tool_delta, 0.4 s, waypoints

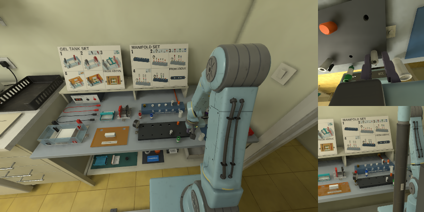R 183 598 397, 0 100 0, 100 0 9, 23. Base. Head -4 44. Camera 636, 0 70 72, 100 0 0

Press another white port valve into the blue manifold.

R500500500500500500478 B500500500
